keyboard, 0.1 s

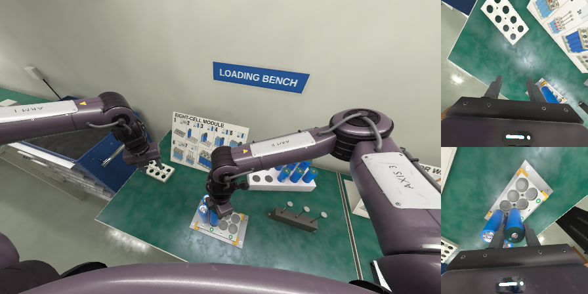R -12 588 192, -9 100 -5, 43 0 -90, 39. L -274 504 327, 0 100 0, 96 0 29, 52. Base. Camera 739, 0 75 66, 100 0 0

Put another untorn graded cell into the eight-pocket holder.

R> f2 x38
